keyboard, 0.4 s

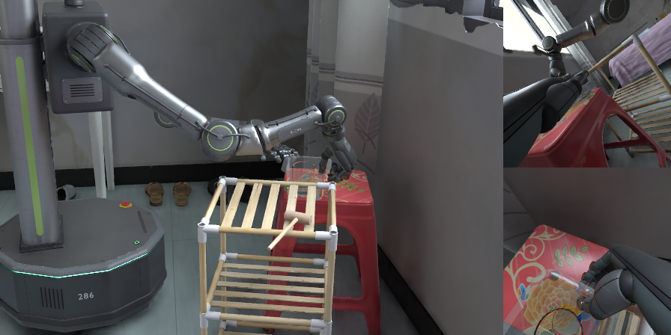R 243 673 1760, -41 82 39, 89 46 -2, 13, tips 18 39 148, 28 69 150, 7 70 149, -12 48 79, -25 47 71. L 83 762 1946, 21 79 -57, -28 61 74, 35, tips 66 -123 88, 32 -171 115, 5 -182 121, -21 -173 116, -48 -146 101. Camera 1205, 0 35 94, 100 -1 0

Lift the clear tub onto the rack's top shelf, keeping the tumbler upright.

R> a3 w1 x6 index 0 -2 -1 middle 0 -6 0 L> d2 s5 x1
